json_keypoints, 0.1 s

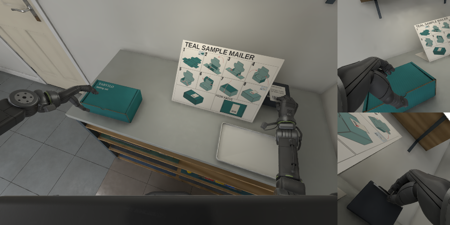R 550 -526 80, 80 -27 -53, 50 -17 85, 2, tips 13 32 105, 18 47 106, 4 47 106, -10 47 102, -23 47 92. L 495 321 154, 7 -54 -84, -93 27 -26, 68, tips 12 1 104, 18 -80 105, 3 -80 105, -10 -80 103, -23 -81 89. Base. Head 0 57. Camera 122 0 647, 54 0 -84, 0 -100 0
{"right": {"points": [454.0, -493.3, 143.9, 544.7, -524.0, 70.8, 555.8, -527.7, 89.3], "thumb": [12.9, 32.3, 105.1], "index": [17.6, 46.5, 105.9], "middle": [3.6, 47.0, 105.5], "ring": [-10.4, 46.9, 102.4], "little": [-23.4, 46.7, 92.3]}, "left": {"points": [486.1, 386.6, 254.7, 454.0, 333.5, 142.9, 535.8, 309.4, 165.8], "thumb": [12.3, 1.3, 104.3], "index": [17.7, -79.8, 105.5], "middle": [3.4, -79.6, 105.2], "ring": [-10.5, -80.4, 102.5], "little": [-23.4, -81.0, 88.9]}, "base": [0.0, 0.0, 0.000], "head": [-0.001, 1.000]}

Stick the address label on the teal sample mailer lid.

{"right": {"points": [452.8, -492.8, 145.7, 543.9, -523.6, 73.4, 554.0, -527.0, 90.3], "thumb": [12.9, 36.6, 104.9], "index": [17.5, 42.3, 105.6], "middle": [3.6, 43.3, 105.4], "ring": [-10.4, 41.4, 102.4], "little": [-23.2, 43.3, 92.2]}, "left": {"points": [486.1, 386.8, 254.6, 453.8, 333.7, 142.7, 536.1, 309.4, 165.8], "thumb": [12.4, 1.2, 104.4], "index": [17.6, -79.6, 105.4], "middle": [3.4, -79.9, 105.3], "ring": [-10.3, -79.9, 102.4], "little": [-23.4, -81.4, 88.6]}}
